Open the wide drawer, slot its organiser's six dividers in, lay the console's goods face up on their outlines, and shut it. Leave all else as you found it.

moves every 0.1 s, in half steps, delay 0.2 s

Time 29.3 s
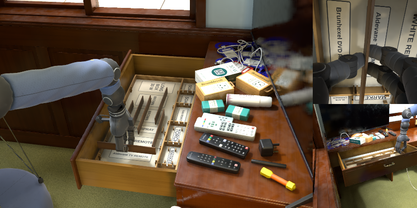C538 R454763529504599511521489597000t500491676i515511678m485510678e391633440

hold
R500496500
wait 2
R498496502
hold
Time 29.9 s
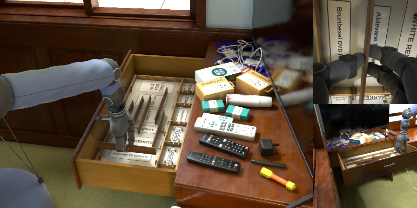C538 R454762529504599511521489597000t500491676i515511678m485510678e390633440

hold
R495502495499498504500
R494508489500498508500
R494512489500498508500
R495512493
R496506497500498502500
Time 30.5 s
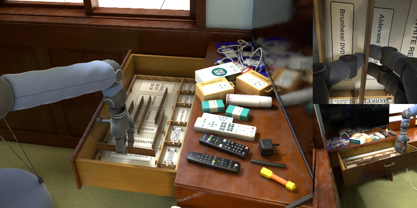C538 R454764528500599511520490597000t500491676i515511678m485510678e391634440

R498502500
hold
hold
Rt500536476i500469483
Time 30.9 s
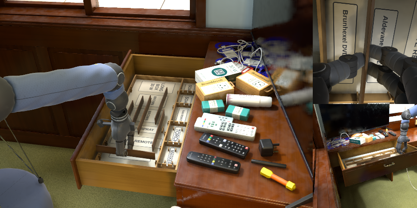C538 R453766527498599511519490598000t500491676i515511678m485510678e391635441

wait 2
R498500502
R498506502
R498508502500502500500
R498508502
R500504500
R502502500
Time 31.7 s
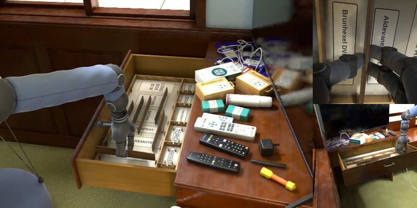C538 R453767527498599511520490597000t500491676i515511678m485510678e391636441

R504498501
R504498501
R504496501
R504498501
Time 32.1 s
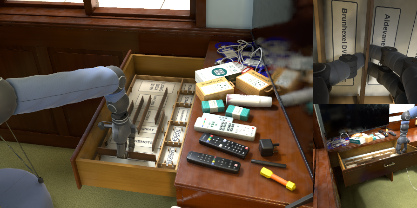C538 R454768527498599511520490597000t500491676i515510678m485510678e392637441

R498496502
hold
hold
hold
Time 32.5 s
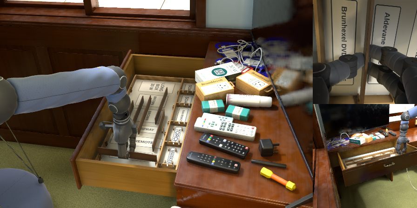C538 R455769527498599511520490597000t500491676i515510678m485510678e392637441

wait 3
R498500502498500498500
R498504502497500495500
R495508503497500495500
R495508503499500496500
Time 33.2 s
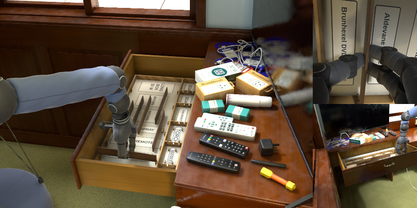C538 R455769527499599511520490597000t500491676i515510678m485510678e392637441

R498508502499500496500
R498496502500500500500
hold
hold
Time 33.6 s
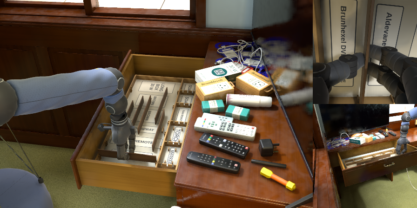C538 R454771527502600509520491598000t500491676i515511678m485510678e392638441

hold
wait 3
R500496500
hold
R500496502500502500500
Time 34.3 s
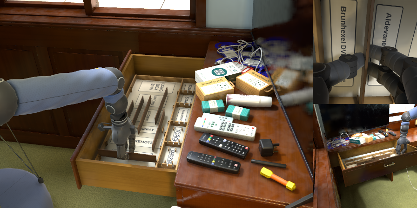C538 R454770527501600509520491598000t500491676i515511678m485510678e392638441

hold
hold
R498498502
R498500500500498498500
R498502500
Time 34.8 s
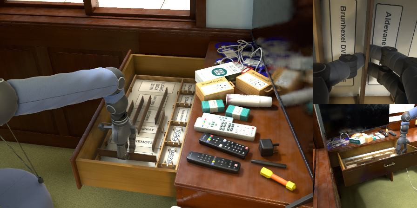C538 R454770527501600509521491597000t500491676i515510678m485510678e392638441

R498502502
R498504502
R498506502
R498508502498500498500
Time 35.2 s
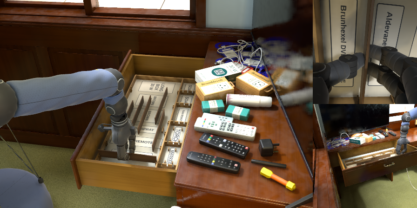C538 R454771527501600510520490598000t500491676i515510678m485510678e392638441

R498508502
R498508502
R498508502
R498508502
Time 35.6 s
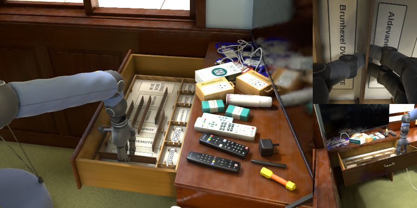C538 R454773527502600509520491598000t500491676i515510678m485510678e392639441

hold
hold
hold
Rt500526485i500477488m500477488
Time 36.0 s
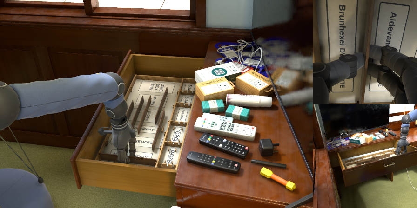C538 R454775527502600509520491598000t500490676i515511678m485510678e393641441

Rt500508496i500493497m500493497
Rt500499500i500501500m500501500
Rt500498500i500502500m500502500
Rt500497500i500503500m500503500
Rt500496500i500504500m500504500
Rt500492500i500507500m500507500
Rt500494500i500504500m500505500
hold
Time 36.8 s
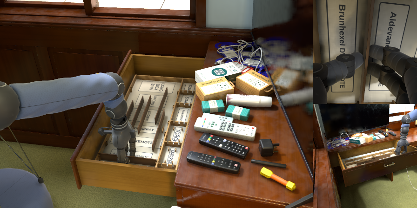C538 R454775527502600509520491598005t500486676i515514678m485513678e392641441

hold
R498494502
R498482502
R498468502
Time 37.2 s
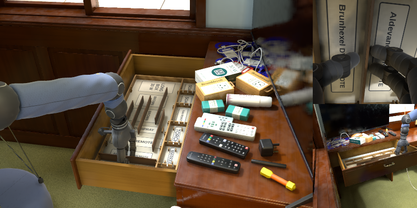C538 R454775527502600509520491598015t500480676i515518678m485518678e392641441

R500460502e495480497
R499460504500496500500
R504462509498484500500
R509468514496474497500
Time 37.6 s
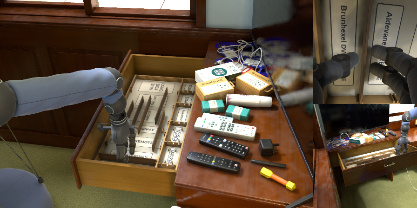C538 R454769527503600509519490598015t500480676i515518678m485518678e391638440

R518482524496466497500
R521492529496464499500
R523496529496462499500e532488543
R523496529496462497500e530488543
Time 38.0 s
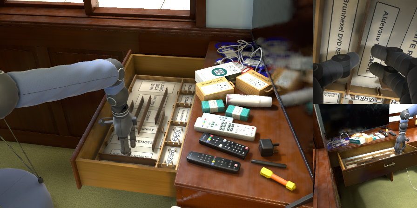C538 R458764531502600508496492600015t500480676i515518678m485518678e395633446

R523496529496462497500e528488542
R522496531496462497500
R523496529495462497500
R523496529495462497500
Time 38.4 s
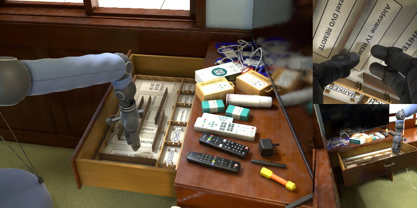C538 R462765536501600506473494596015t500480676i515518678m485518678e399631452

R522496531496462497500
R523496529496464497500
R522496531496464497500
R522496531496462497500e522490543
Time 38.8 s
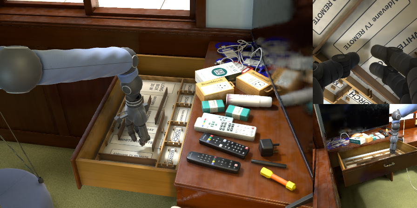C538 R467764542501600504447497585015t500480676i515518678m485518678e404629461

R523496529496462497500
R523496529496462497500e519508535
R525496530497462495500e519522528
R523498529496462497500e519514535
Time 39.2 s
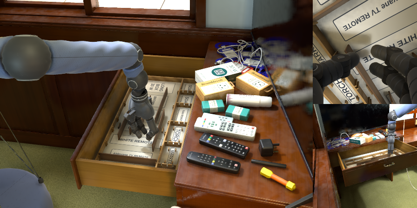C538 R472764548502600502426500567015t500480676i515518678m485518678e409626470

R523496529495462497500e519504539
R522494531495462497500e518498542
R522496531496464497500e516494542
R521498529496466497500
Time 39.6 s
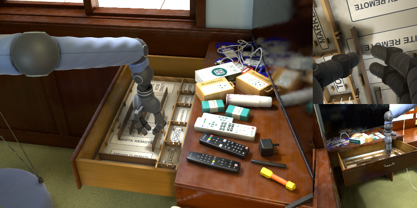C538 R477764554503600500410503544015t500480676i515518678m485518678e413628477

R514502519496472497500
R506506509498480498500
hold
R498498502
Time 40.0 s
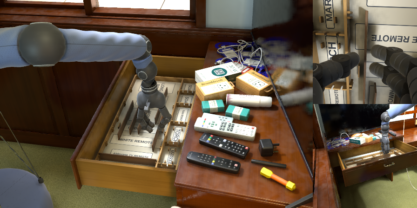C538 R481765559505600499402505522015t500480676i515518678m485518678e415626486

hold
hold
R495510505
R493522507
R493530505
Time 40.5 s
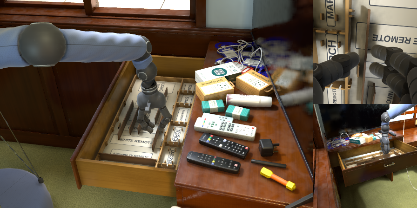C538 R481766559505600499402505521015t500480676i515518678m485518678e415626485

R498528502
R498528502
R498524502e506534499
R500512502e504526499
